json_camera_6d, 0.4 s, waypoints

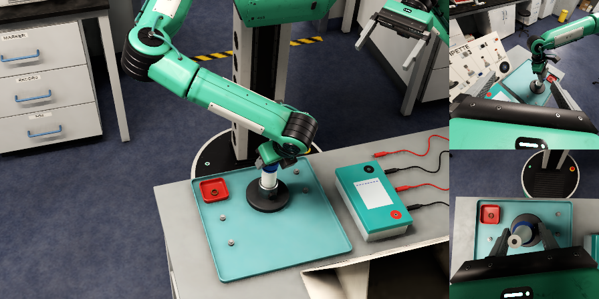R 115 27 1411, -21 30 93, 89 -33 31, 55. L 356 -215 1265, -56 82 -10, -75 -46 48, 110. Camera 1191, 0 -69 -73
{"right": {"position": [0.115, 0.027, 1.411], "rotation": [-0.401, -0.893, 0.203, 0.892, -0.331, 0.308], "gripper": 0.055}, "left": {"position": [0.356, -0.215, 1.265], "rotation": [-0.345, -0.344, -0.873, -0.752, -0.456, 0.476], "gripper": 0.110}}

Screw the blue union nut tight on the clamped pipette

{"right": {"position": [0.115, 0.027, 1.409], "rotation": [-0.456, -0.872, 0.180, 0.857, -0.376, 0.352], "gripper": 0.030}, "left": {"position": [0.356, -0.215, 1.264], "rotation": [-0.345, -0.345, -0.873, -0.752, -0.455, 0.477], "gripper": 0.110}}
